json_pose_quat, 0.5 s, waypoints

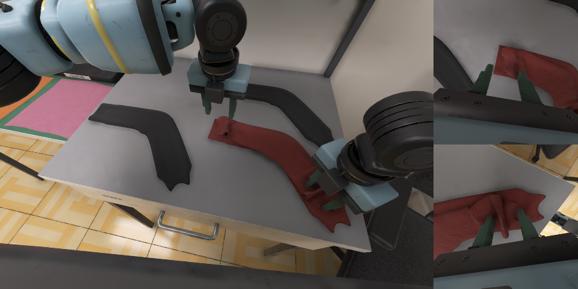R 380 -201 136, 1 0 -100, -89 -45 -1, 43. L 545 25 198, 13 -2 -99, -16 -99 0, 47. Base. Head 5 55. Camera 231 6 504, 57 5 -82, 8 -100 0
{"right": {"position": [0.380, -0.201, 0.136], "rotation": [0.002, -0.851, 0.525, -0.005], "gripper": 0.043}, "left": {"position": [0.545, 0.025, 0.198], "rotation": [0.005, 0.995, -0.078, 0.067], "gripper": 0.047}, "base": [0.000, 0.000, 0.000], "head": [0.085, 0.959]}

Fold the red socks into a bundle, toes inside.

{"right": {"position": [0.389, -0.196, 0.132], "rotation": [0.001, -0.851, 0.525, -0.004], "gripper": 0.021}, "left": {"position": [0.545, 0.025, 0.199]}, "head": [0.083, 0.958]}
